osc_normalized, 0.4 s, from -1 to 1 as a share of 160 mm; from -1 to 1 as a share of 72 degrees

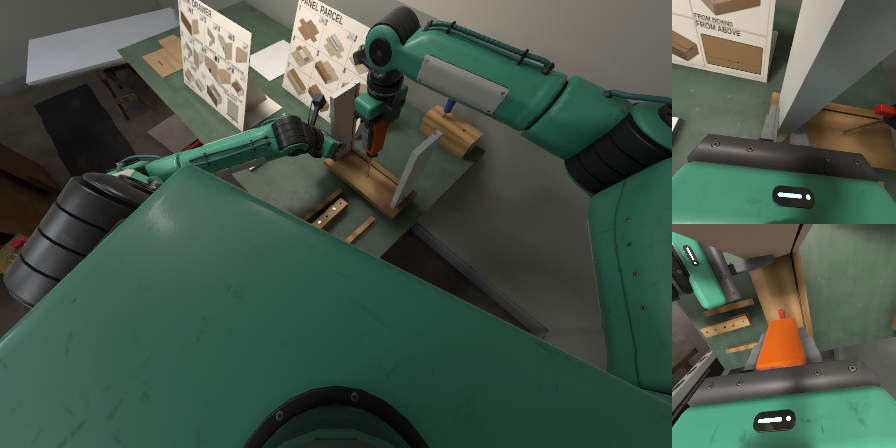R 536 154 200, 0 -1 -100, 93 -37 0, 42. L 567 267 99, 73 -24 -64, -29 -96 2, 15. Base. Head 28 65. Camera 108 31 618, 37 20 -91, 48 -88 0

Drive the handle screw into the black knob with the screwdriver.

[0.000, 0.000, 0.000, 0.000, 0.000, 0.000, 0.41, 0.000, 0.000, 0.000, 0.000, 0.000, 0.000, 0.99, 0.000, 0.000, 0.000, 0.000, 0.000]
